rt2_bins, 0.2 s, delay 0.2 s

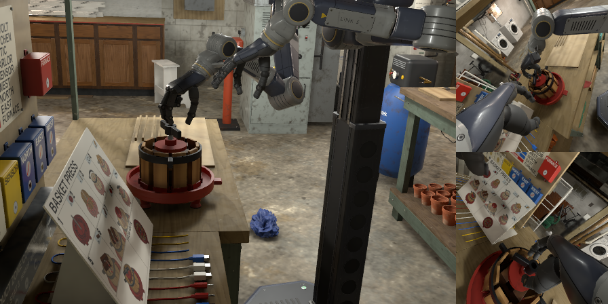R 511 128 235, 13 8 -99, 95 26 14, 40, tips 15 19 124, 23 75 126, 6 74 125, -10 40 66, -21 39 59. L 369 304 350, -1 0 -100, -70 72 1, 66, tips 15 -31 124, 21 -81 125, 4 -145 110, -15 -129 111, -32 -113 97. Base. Camera 752 1437 621, -26 -90 -34, -96 27 4

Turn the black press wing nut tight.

0 128 128 128 128 125 128 148 128 128 128 128 128 128 128 128 128 128 128 128 128 128 128 128 128 128 128 128 128 80 128 128 128 128 128 128 128 128 128 128 128 128 128 128 128 128 128 128
